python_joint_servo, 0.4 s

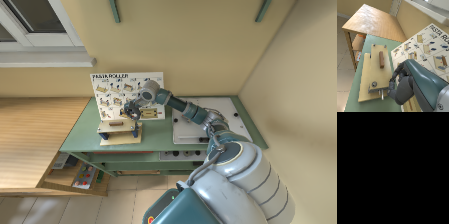R joints 31 43 -27 110 59 -75 17, 523 -131 119, -11 21 -97, 91 42 -2, 4, tips 18 33 107, 18 58 108, 6 45 65, -11 42 57, -22 42 52. Torso joints 722. Base. Head -39 50. Camera 113 -52 619, 50 -40 -77, -63 -78 0
arm.servo_j([0.533, 0.752, -0.468, 1.927, 1.030, -1.314, 0.290])
arm.gripper.move(0.004)
arm.move_thumb(0.018, 0.033, 0.107)
arm.move_index(0.018, 0.058, 0.108)
arm.move_middle(0.006, 0.045, 0.065)
arm.move_ring(-0.011, 0.042, 0.057)
arm.move_little(-0.022, 0.042, 0.052)
torso.move(0.722)
base.move(0.000, 0.000, 0.000)
head.move(-0.680, 0.874)

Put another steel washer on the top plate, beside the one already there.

arm.servo_j([0.531, 0.748, -0.472, 1.918, 1.026, -1.307, 0.284])
arm.gripper.move(0.000)
arm.move_thumb(0.019, 0.037, 0.105)
arm.move_index(0.019, 0.054, 0.106)
arm.move_ring(-0.010, 0.042, 0.058)
arm.move_little(-0.021, 0.041, 0.053)
